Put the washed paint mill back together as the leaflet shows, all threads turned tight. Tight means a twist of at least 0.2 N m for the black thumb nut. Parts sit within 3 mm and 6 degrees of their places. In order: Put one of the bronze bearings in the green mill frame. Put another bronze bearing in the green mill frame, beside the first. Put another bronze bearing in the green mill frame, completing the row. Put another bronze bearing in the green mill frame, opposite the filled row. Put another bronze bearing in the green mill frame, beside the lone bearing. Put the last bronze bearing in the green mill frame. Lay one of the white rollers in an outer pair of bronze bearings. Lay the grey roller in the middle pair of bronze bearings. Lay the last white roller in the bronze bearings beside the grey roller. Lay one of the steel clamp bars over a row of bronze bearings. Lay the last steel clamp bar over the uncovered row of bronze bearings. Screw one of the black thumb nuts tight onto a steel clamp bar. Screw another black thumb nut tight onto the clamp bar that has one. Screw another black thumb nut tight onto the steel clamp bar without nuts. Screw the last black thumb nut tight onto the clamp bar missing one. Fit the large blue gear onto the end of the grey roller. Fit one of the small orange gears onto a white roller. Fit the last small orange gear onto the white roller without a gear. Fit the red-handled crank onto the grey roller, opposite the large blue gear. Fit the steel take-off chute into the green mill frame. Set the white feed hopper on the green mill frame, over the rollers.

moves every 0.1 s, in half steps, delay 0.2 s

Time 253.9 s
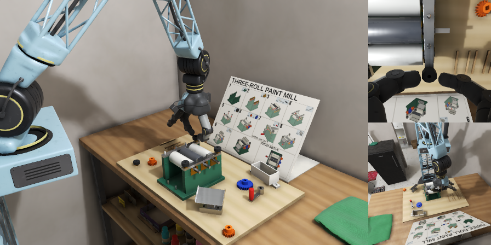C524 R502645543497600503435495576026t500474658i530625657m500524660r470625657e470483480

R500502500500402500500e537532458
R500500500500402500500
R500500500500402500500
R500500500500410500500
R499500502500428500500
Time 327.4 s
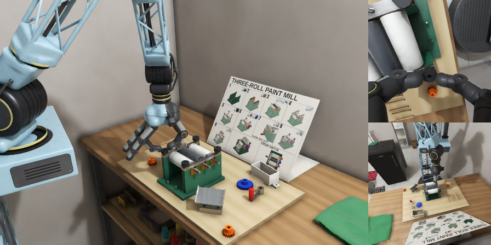C524 R475645522497600499405497468017t500478658i530624657m500519660r470625657e467479460

Rt500508495i500494505m500483491r500494505
Rt500507495i500493506m500485492r500493506
R500500500500502500500t500509496i500492506m500483492r500492506
R500500500500516500500t500509495i500492506m500483491r500492506
R501500498500534500500t500510495i500492506m500482491r500492506
R501500498500562500500i500492505m500481490r500492505
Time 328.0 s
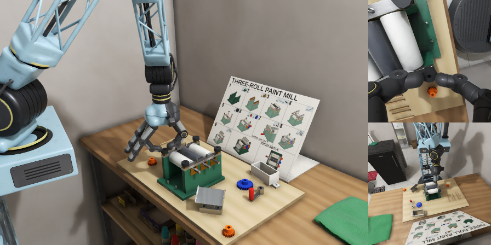C524 R475645522497600499405497470017t500478658i530616664m500519660r470616664e467479460

R501500498500586500500t500511494i500492505r500493505
R501500498500600500500i500493504m500480489r500494503
R501500498500602500500t500512493i500493504r500495503
R501500498500588500500i500494503m500479488r500496502
R500500500500568500500t500513493i500495502m500478487r500495503
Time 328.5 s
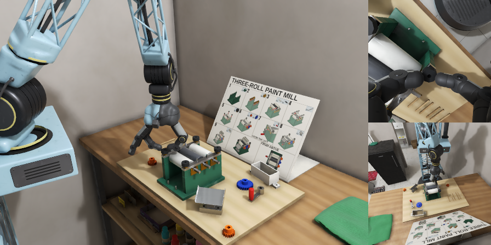C524 R475645522497600501405497531017t500478658i530605671m500519660r470606671e461474468

R500500500500542500500
Rt500514492i500497501m500477486r500496502
hold
Ri500498502m500476486r500497501
R501500498500502500500
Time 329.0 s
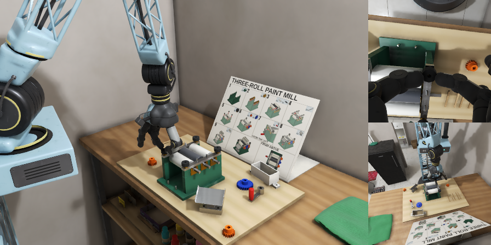C524 R475645522498600502434497575017t500479658i530598674m500519660r470599674e456471475

R500500497500514500500i500498501r500497501
R498500499500532500500
R498500499499556502500
R498500499499578502500
R498500499500588500500
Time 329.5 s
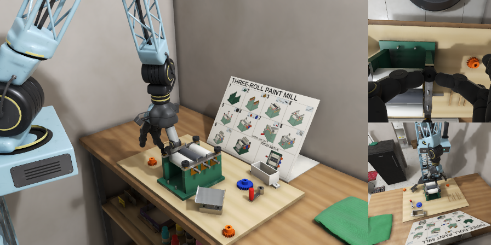C524 R475645522499600502443497582016t500479658i530595676m500519661r470595676e455471476

R498500499500590500500
R498500499500584500500
R498500499500574500500
R500500497498558499500
R501500498498542499500
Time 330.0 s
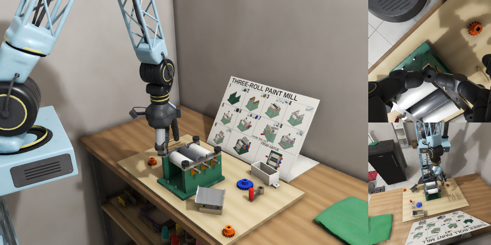C524 R475645522500600503523498597017t500478658i530595676m500519661r470595676e448468487

R501500498500524500500
hold
hold
Rt500509495m500483491
R498498499500502500500t500502499m500496498
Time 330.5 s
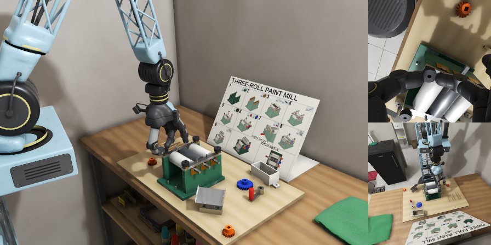C524 R475645522501600502548498588016t500479658i530595676m500519661r470595676e446468490

Rt500499500m500501500
hold
Rt500498500m500501500
Rt500498500m500501500
Rt500495500m500504500
Ri500512494m500505499r500510495
Ri500517491r500514493
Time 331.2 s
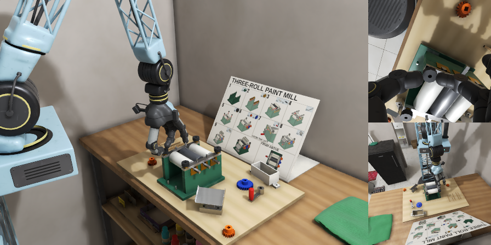C524 R475645522501600502549498587020t500477658i530595676m500520661r470595676e446468490

Rt500499500i500517490m500501500r500521487
R501496498i500516489r500518488
R501490498i500513490r500514489
R505480493500504500500i500510492m500500499r500509493
R514468483500514500500
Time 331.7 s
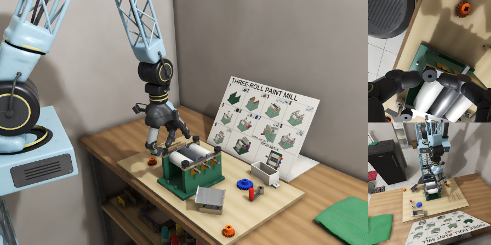C524 R475644521501600502549498587027t500474658i530617663m500524661r470618663e445467489

R525470468500532500500
R533482457500556500500
R535494454500574500500
R534500455500578500500
R533504457500578500500
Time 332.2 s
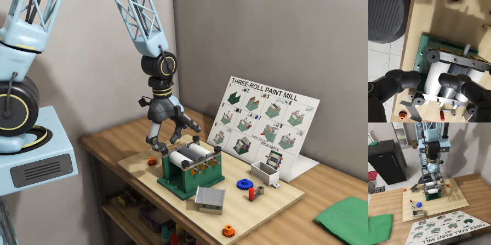C524 R481638514502600502574498567027t500474658i530624657m500524660r470625657e441464484

R532508459500578500500
R531512463498570499500
R527516465498556499500
R521520473500540500500
R514522480500524500500
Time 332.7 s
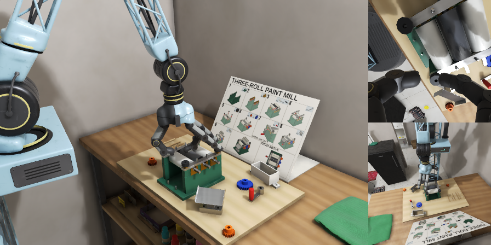C524 R489640504502600500600498508027t500474658i530624657m500524660r470624657e443465486

R508520489498510499500
R502512497
R500506500
R500502500500500500500
hold
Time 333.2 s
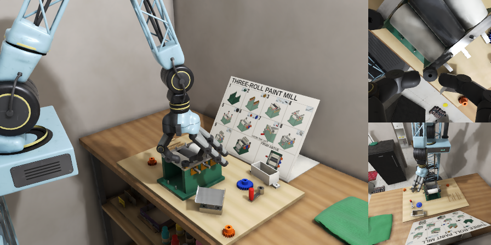C524 R492645499502600499599498487027t500474658i530624657m500524660r470624657e448469488

hold
Rt500502500m500499500
Rt500505500m500495500
hold
Rt500504500m500495500
Rt500503500m500495500
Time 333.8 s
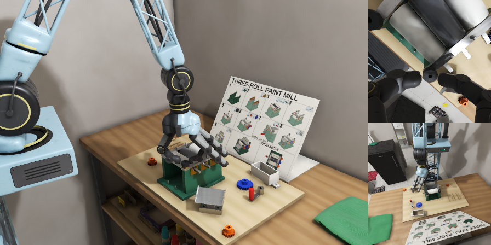C524 R492645499502600499599498487020t500477658i530624657m500521660r470624657e448469488

Rt500503500m500501500
Rt500503500m500501500
Rt500501498m500495497
Rt500506495i500494505m500485493r500497503
Rt500511493i500493506m500477488r500493506
Rt500513492i500492506m500476486r500491508
Rt500514492i500492506m500476486r500492506
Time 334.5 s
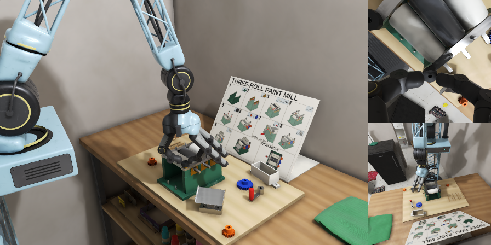C524 R493645499502600499599498487017t500479658i530621660m500520660r470623659e448469488

Ri500492506r500491506
Ri500492505r500494504
Ri500492505r500498501
Ri500492505
Ri500492505m500475486
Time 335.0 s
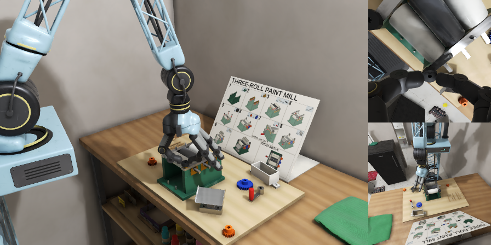C524 R493645499502600499599498487017t500479658i530608669m500520660r470604672e448469488

Ri500492505
hold
hold
R498500499500516500500
R498500499500530500500e498502506
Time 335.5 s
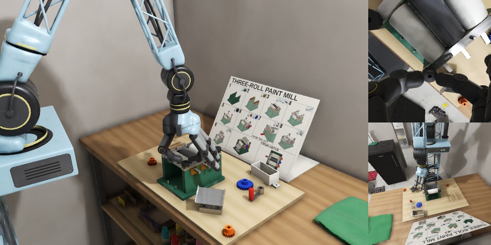C524 R493645499502600499599498487016t500479658i530598675m500519661r470602674e448469488

R498502499500532500500
R498502499500528500500
R498502499500522500500
R500502500500516500500
R498502499500510500500
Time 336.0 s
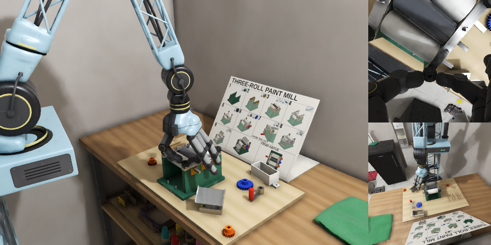C524 R493645499502600499594498466017t500479658i530598676m500520661r470602674e448469490

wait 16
Ri500501499m500475484
Rt500509495m500483491r500504498
R498500499t500502499i500501500m500495498r500501499
Rt500499500i500500501m500500501r500499500
Ri500499501m500501500r500499501
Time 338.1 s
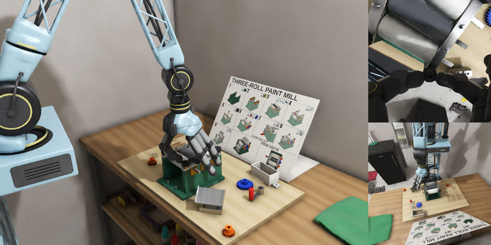C524 R493645499502600499592498461017t500479658i530598675m500520661r470604673e447469490

Rt500498500m500502500
R500500500
Rt500496500i500505497m500504500r500503498
Rt500495500i500511493r500511493
Rt500496500i500513492m500503499r500511492
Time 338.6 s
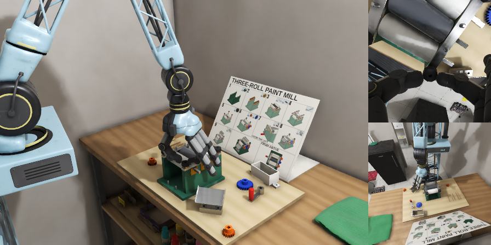C524 R492645499502600499592498460020t500478658i530598676m500521661r470603673e447469490

Ri500514491m500501499r500511492
R500492500i500514490m500500499r500511492
R500482500i500510492r500510492
R500478500i500506494r500507494
R500478500i500505496
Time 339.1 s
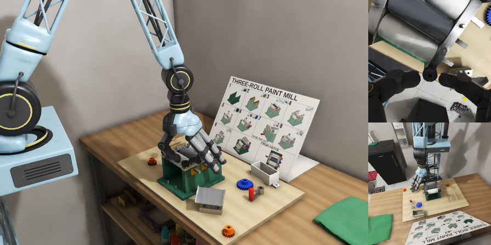C524 R493644499502600499592498460027t500473658i530618663m500524660r470620662e446468490

R500484500t500501500r500503497
hold
Ri500505496
Rr500504497
hold
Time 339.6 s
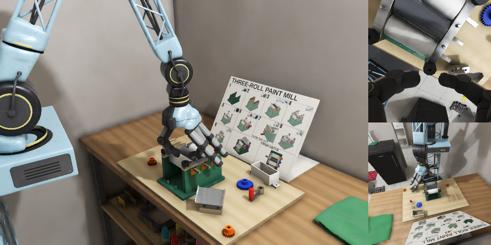C524 R492640499502600499592498460027t500474658i530621660m500524660r470622659e443466489

Rt500496504m500504504
Rt500479516m500521515
Rt500455521m500545520r500501500
Rt500445513m500556512r500499501
Rt500457503m500539503
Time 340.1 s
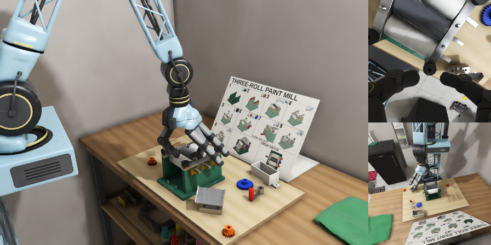C524 R492640499502600499592498460051t500463669i530625657m500537671r470626656e443466489

Rt500473497m500523497r500499501
Rt500486497m500510498r500503497
Rr500503497
Rt500498499m500500499
R500496500t500503500m500495500
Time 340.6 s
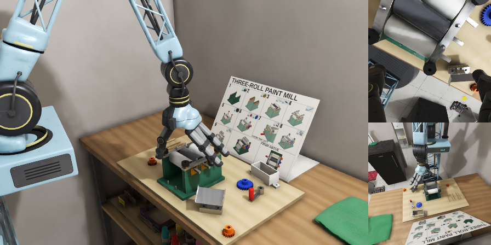C524 R492640499502600499592498460152t500409676i530625657m500590678r470624658e443466489

R500490500t500507500m500492500r500502498
R507478500500498500500t500509499m500490500
R515468503503494500500t500510499m500490500
R529472504507482497500t500509499m500490500
R544488504510466497500t500508500m500490500e515502476
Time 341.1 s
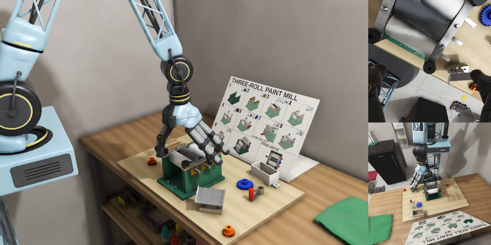C524 R493638499502600499592498461143t500415676i530625657m500581678r470622660e441465488

R554498506512458496500t500507500m500489500e529510479
R553502508514456498500t500507500m500489500e537514472
R548502505516456499500t500507500m500489500e539516469
R545504505517456500500t500508500m500489500e541520470
R547506506517454500500t500508500m500488500e547524465
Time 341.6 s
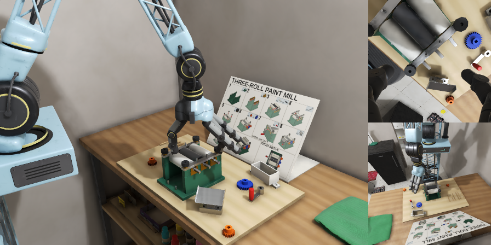C524 R506634502503599510600498495112t500428676i530625657m500563678r470621660e447466480

R547506506518452503500t500509500m500488500
R548508505518448505500t500509500m500488500
R553514505520444507500t500509500m500489500
R553520508519444508500t500509500m500489500
R550524506516442512500t500509500m500489500
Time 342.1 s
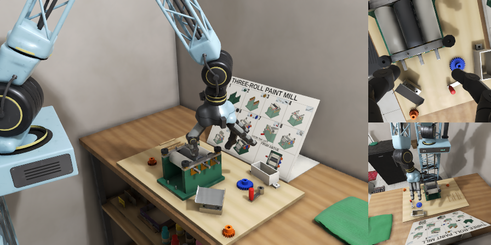C524 R517635503493597524594498535086t500438676i530625657m500547678r470621660e458473472

R547528506517442514500t500509500m500488500
R546534508516442516500t500510500m500488500
R545540509513444516500t500511500m500489500
R543544508510444517500t500512500m500495500
R542550510507442517500t500512500m500496500e573604549
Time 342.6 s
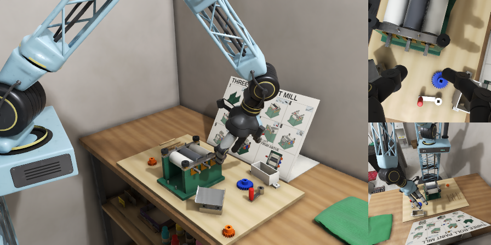C524 R530642506467590528561498579056t500451676i530625657m500530678r470621660e480492464

R540554509506444516500t500512500e562606585
R532552513504450515500t500512500e550600579
R525546510501460513500t500502499m500497499
R517538504499474509500t500508497i500497503m500487495r500501499
R508530503499486504500t500503500i500499500m500501500r500503497
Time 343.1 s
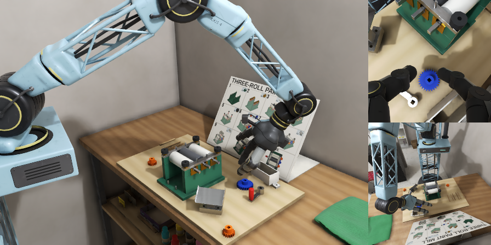C524 R540655508443581511513496599032t500467676i530625657m500523678r470621660e499520476

R502518504t500504500m500504501
R502508501t500503501i500501499
R501504498t500504499i500503497m500494498r500503497
Rt500510497i500500499m500482494r500499500
Rt500500501i500504496m500501500r500504496
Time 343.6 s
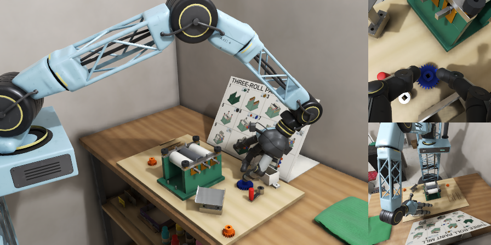C524 R543661508438578503500496600025t500473676i530620661m500522678r470621661e503530480

Rt500499501i500503497m500508503r500503497
Ri500503497r500508493
R499510502i500503497r500507494
R500522503i500503497
R500528503i500505496r500505496
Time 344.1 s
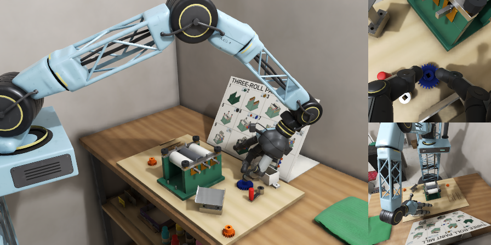C524 R543662508438579503500496600021t500476676i530617663m500521678r470618663e503530480

R500524500r500502498
R498518499
R500512500i500505496
R500506500i500505496
hold
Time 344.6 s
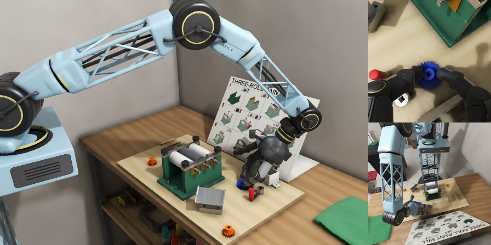C524 R543668509438578503501496600023t500476676i530620661m500522678r470624657e505535481

Rt500499500
R500500500i500502498
Rt500501500i500502498m500498500
Rt500504500m500495500
Rm500495500
Rt500504500m500495500
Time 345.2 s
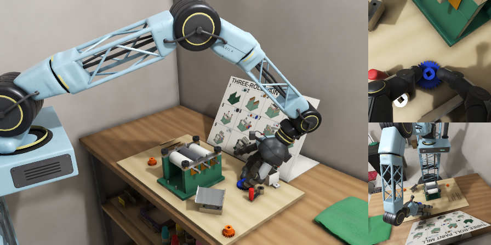C524 R543669509438579503501496600022t500476676i530623659m500522678r470624657e505535481

Rt500501500m500499500
Rt500507497i500501499m500488495r500497502
Rt500515494i500497502m500477489r500493506
Rt500520491i500493505m500469484r500493506
Rt500519492i500492506m500473487r500492506
Rt500514494i500494504m500480492r500492506
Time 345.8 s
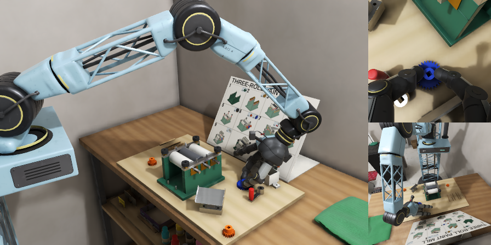C524 R543669509438579503501497600015t500478676i530618663m500517677r470620661e505535481

Rt500516493i500498501m500478490r500492506
Rt500518492i500501500m500475488r500492505
Rt500520491i500503498m500472486r500492505
R498494499m500472487r500492505
R498484499500502500500i500500499r500492505
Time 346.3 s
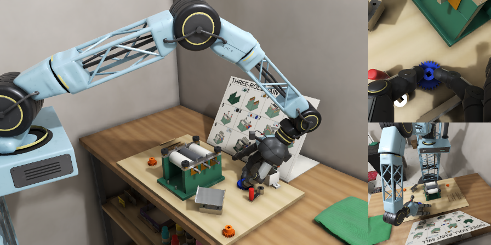C524 R543668509438579503500496600014t500478675i530606671m500516677r470610668e505535481

R500470497501516496500i500498501r500492505
R500458497501532491500i500496502r500492504
R498452496503552482500t500518493i500493504m500475489
R496456495503568475500t500520491i500494503m500472487
R495460494500578473500i500495502r500497501
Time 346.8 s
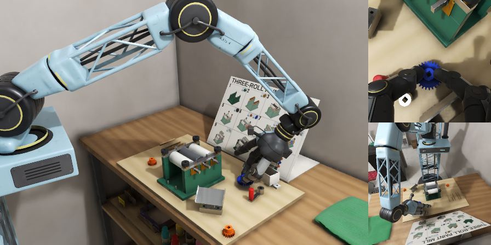C524 R543663508442581511512496599014t500478675i530606671m500516677r470600674e502527477

R493464495495582472500i500497501e429386472
R492466497491582471500i500496502e423392495
R490466500488582472500
R491470499485576477500
R493474500484568481500
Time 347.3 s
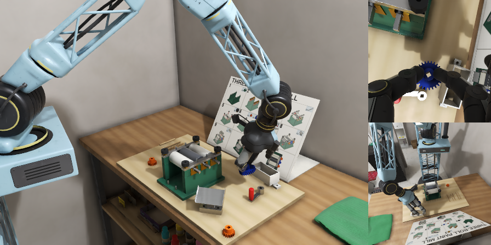C524 R542652508487593535577487563014t500478675i530597675m500516677r470595676e481493469

R495480504483558486500
R495484504485546490500
R497488505486538492500e465478563
R498488503487534494500e468484563
R498490503487534494500e465490573
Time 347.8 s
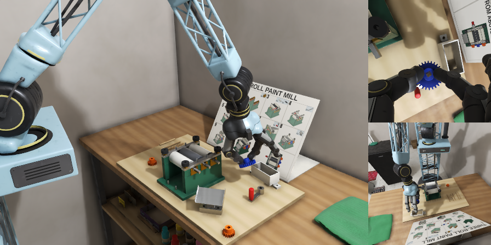C524 R541647508515596522596480518014t500478675i530596676m500516677r470595676e470483481

R497490505486532495500e464496582
R497490505487530498500e463500587
R498490503488530499500e465506588
R498492503488530499500e465510588
R498492503487528498500e465514588
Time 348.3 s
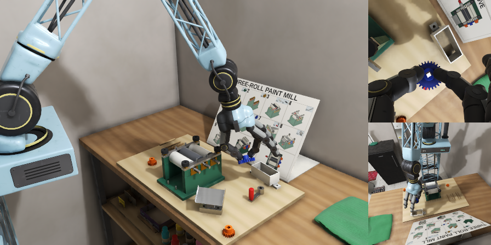C524 R541644508524597506597477490014t500478675i530596676m500516677r470595676e461480498

R498492503487528498500e466518586
R498492503486534500500e465526591
R498490503484540501500e465532591
R498488503482542502500e470536584
R494488501480546503500e475548588
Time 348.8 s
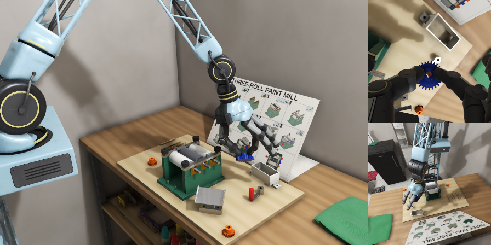C524 R540641508523596487588473461014t500478675i530596676m500516677r470595676e451485524

R494488498477560508500e482570602
R491486499474574513500t500521491i500499500m500473488e496592603
R490488498473576518500e520598580
R489492492475574519500e544594548
R488496489479576522500e565588519
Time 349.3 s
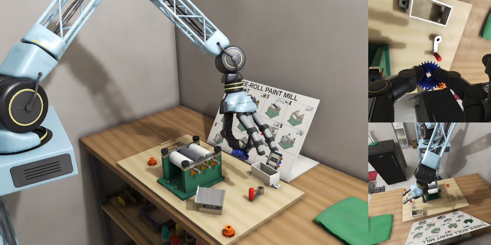C524 R538638507505593464562469428014t500479675i530595676m500516677r470595676e447498542

R486500485483578525500
R484506484488580528500
R484508481493580531500
R483512478496582534500
R482514477501582533500
